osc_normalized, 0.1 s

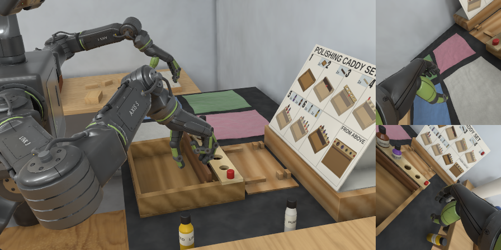R 402 -224 179, 0 0 -100, 98 20 0, 38, tips 15 20 124, 23 73 125, 6 73 125, -10 41 66, -21 39 60. L 440 407 190, -1 0 -100, -100 0 1, 65, tips 15 -7 124, 21 -87 125, 4 -87 125, -13 -87 122, -28 -90 109. Base. Camera 244 -988 591, 18 91 -39, 98 -21 -5

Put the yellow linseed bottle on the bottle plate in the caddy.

[-0.030, -0.071, 0.000, 0.000, 0.000, 0.000, 0.20, 0.000, 0.000, 0.000, 0.000, 0.000, 0.000, 0.000, 0.000, 0.000, 0.000, 0.000, 0.000, 0.000, 0.000, 0.000, 0.000, 0.000, 0.000, 0.000, 0.000, 0.000, -0.36, 0.000, 0.000, 0.000, 0.000, 0.000, 0.000, 0.000, 0.000, 0.000, 0.000, 0.000, 0.000, 0.000, 0.000, 0.000, 0.000, 0.000, 0.000]
